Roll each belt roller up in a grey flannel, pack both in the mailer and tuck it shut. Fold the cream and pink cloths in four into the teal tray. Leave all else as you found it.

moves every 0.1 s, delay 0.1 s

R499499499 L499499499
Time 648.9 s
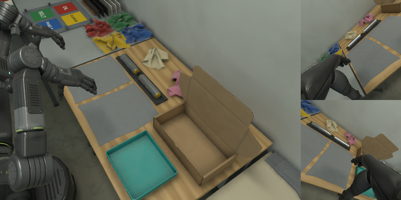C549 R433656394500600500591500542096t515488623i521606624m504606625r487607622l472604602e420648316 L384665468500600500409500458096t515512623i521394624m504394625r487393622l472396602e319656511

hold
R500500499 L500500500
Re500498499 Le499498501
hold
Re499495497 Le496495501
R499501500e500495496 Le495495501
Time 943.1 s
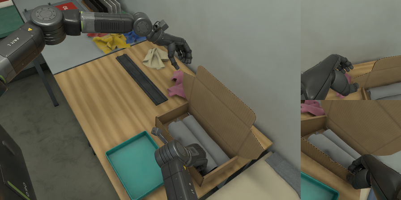C549 R535696345501600501584498555000t517542622i522554624m504555624r488555621l473554609e522635252 L532649427535582455421500438043t515482624i521424626m504424626r487424622l472422609e418601416

hold
Rt501522490i498485493m501494497
Rt500510496i499493497m500497499r500499500
Rt500499500i500501500m499500500r500501500l500501500
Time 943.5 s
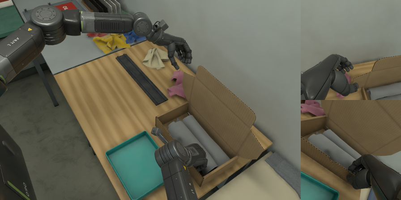C549 R535696345501600501584498555000t517542623i522555624m504555624r488555621l472554609e522635252 L532649427535582455421500438043t515482624i521424626m504424626r487424622l472422609e418601417

Rm499501500
Rt500499500i500502500m500502500r500502500l500502500
Rt500499500i500502500m501503500r500503500l500503500
Rt500497500i500504500m500504500r500504500l500504500
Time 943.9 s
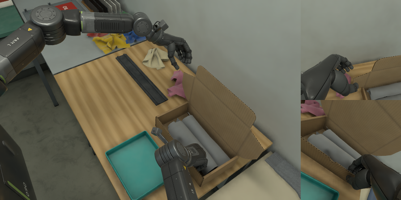C549 R535696345501600501584498554002t517540623i522557625m504557624r488556621l473556609e522635252 L532649427535582455421500438043t515482624i521424626m504424626r487424622l472422609e418601416

Rt499489500i500508500m500508500r500509500l498511500
Rt499489501i499507501m500507501r500509500l499511500
Ri499505501m500506501l500508500
Rt499496501l501504500
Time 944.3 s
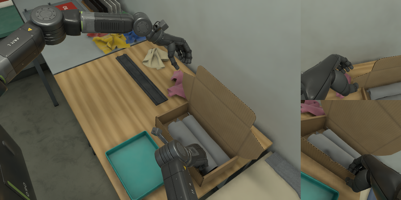C549 R535696345501600501584498554019t516530623i522564625m504564625r488565621l472567609e522635252 L532649427535582455421500438043t515482624i521424626m504424626r487424622l472422609e418601417

Ri499501500
hold
Ri500501500
hold
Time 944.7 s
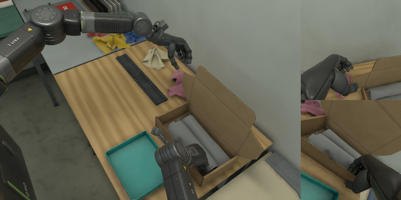C549 R535696345501600501584498554023t515528624i521566625m504566625r488567621l473569609e522635252 L532649426535582455421500438043t515482624i521424626m504424626r487424622l472422609e418601417

hold
hold
hold
R499492499t500499500i500501500m500501500r500501500l500501500
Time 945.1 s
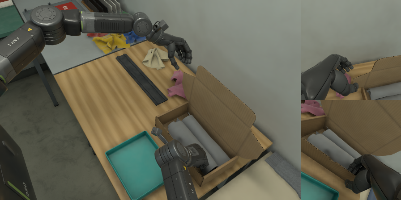C549 R535696345501600501584498554024t515528624i521566625m504566625r488567621l473569609e522635252 L532649427535582455421500438043t515482624i521424626m504424626r487424622l472422609e418601416

R500484498501500500500t500498500i500502500m500502500r500502500l500502500
R501477498502500501500e504488495
R501475497503500502500e504487494
R503473496503500502500e504487491
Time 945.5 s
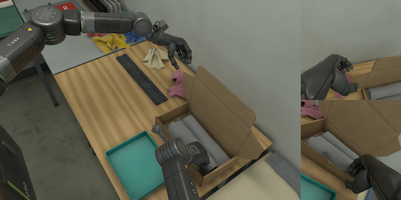C549 R536689344500600503584498554027t515526624i521568625m504568625r488569621l473571609e523631250 L532649427535582455421500438043t515482624i521424626m504424626r487424622l472422609e418602417

R507472494504500502500t500499500
R512469491505499504500
R517468488506499505500
R521468486507500505500
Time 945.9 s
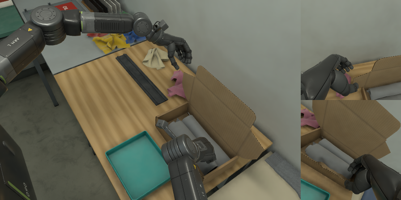C549 R539677342496600509584499555028t515525624i521568626m504568625r488569621l473571609e524626243 L532649427535582455421500438043t515482624i521424626m504424626r487424622l472422609e418602417

R524468484508500506500i500501500m500501500r500501500l500501500
R526469484508500506500
R527470485508500506500
R526475488508500506500e498490484
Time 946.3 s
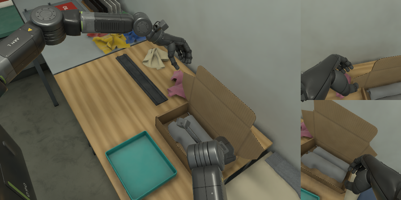C549 R549665336488597520584499555029t515525624i521569626m504569625r488570621l473572609e524622233 L532649426535582455421500438043t515482624i521424626m504424626r487424622l472422609e418602417

R526477489509500506500
R526480491509501505500
R526483492508501505500
R527485494508501505500
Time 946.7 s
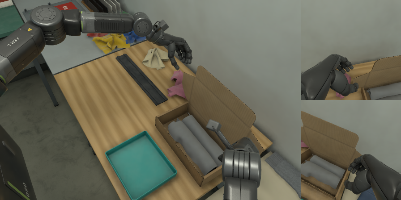C549 R561656333480593532584500554029t515525624i521569626m504569625r488570621l473572609e523620229 L532649426535582455421500438043t515482624i521424626m504424626r487424622l472422609e418602416

R529486495509501505500
R529487497509502505500
R528488498509502505500
R526491501508502505500
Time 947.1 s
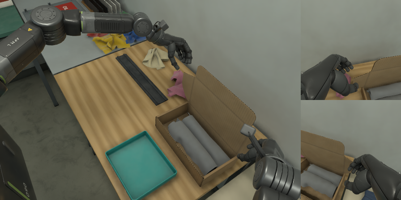C549 R573650331473586543585500553029t515525624i521569626m504569625r488570621l473572609e523621231 L532649426535582455421500438043t515482624i521424626m504424626r487424622l472422609e418602417

R524495504507501504500 L499499500500501500500t500497500i500503500m500503500r500503500l500502500
R523500508506500503500 L501501500498503498500t500495500m500502500l500503500
R522504510505500503500 L503503500496506497500t500498500m500502500l500501500
R518508510504501502500 L505506499495507497500t500496500i500504500m500505500r500504500l500504500
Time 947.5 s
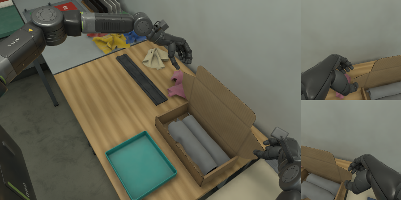C549 R583649334468580552585500552029t515525624i521569626m504569625r488570621l473572609e525623241 L532649426535581453419500441038t515479624i521427626m504426626r487426622l472424609e420605416

R512510510503501501500 L507507497495507497500t500493499i499505499m500503499r500504500l500505500
R504512508502501501500 L506509494497505498500t500499500i500503500m500502500r500502500l500501500
R498512508i500499500r500499500l500499500 L505511491t500499500i500502500m500501500r500502500l501502500
R493513509m500499500 L505513489500500499500t500495499i500504499m500503499
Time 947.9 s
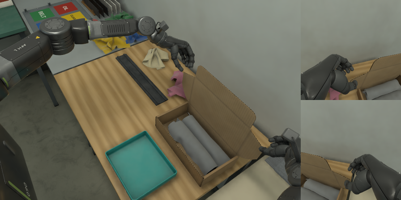C549 R588654338467577555586500551029t515525624i521569626m504569625r488570621l473572609e524625247 L535653425533577445415500448030t515475624i521431625m504429625r487430622l472427609e424612414

R490515511 L506516487t500499500i500501500m500502500r500502500l500502500
R490516512t501504499i500497499r500499500e500504506 L506516487t500499500i500501500l500502500
R492515512t500501500i500499500m500499500l500499500e499504507 L506515487t500496499i500503500m500501500r500501500
R493511510t501503500i500498500 L505512489t500501500i500501500m501500500
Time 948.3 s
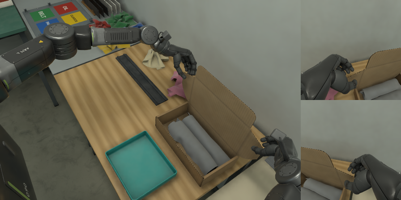C549 R585661343467577555586500551026t515527624i521567625m504568625r488569621l473571609e524628248 L538660420534577445415500448027t515474624i521433625m504431625r487431622l472429609e426615412

R494508507t501505499i500497499m500498499 L503508492t500496500i500502500m500502500
R495504504t500499501i500501500m500499500 L500505496t500502501i500499500m500500501
Lt500496500i500502500m500501500
Ri500502501 Lt500503501i500498500
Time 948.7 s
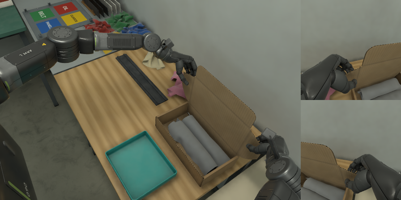C549 R583664346467577555586500551023t515528624i521566625m504567625r488568621l473570609e524629249 L540664417534577445415500448023t515472624i521435625m504432626r487432622l473430609e427616412

Rt500499500
hold
Lt500501500
hold
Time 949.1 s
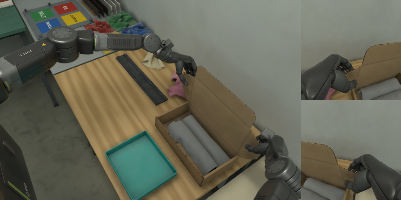C549 R583664346467577555586500551026t515526624i521567626m504567625r488568621l473570609e524629249 L540664417534577446415500448026t515474625i521433625m504433625r487432622l473430609e427616412

hold
hold
hold
hold
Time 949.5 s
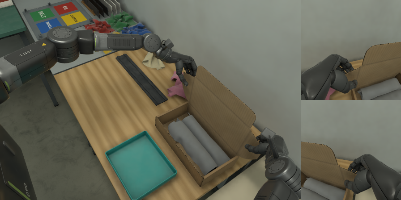C549 R583664346467577555586500551026t515526624i521567626m504567625r488568621l473570609e524629249 L540664417534577446415500448026t515474625i521433625m504433625r487432622l473430609e427616412

hold
hold
hold
hold
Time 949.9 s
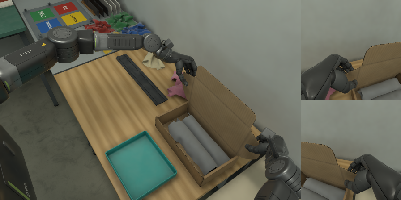C549 R583664346467577555586500551026t515526624i521567626m504567625r488568621l473570609e524629249 L540664417534577446415500448026t515474625i521433625m504433625r487432622l473430609e427616412

hold
hold
hold
hold
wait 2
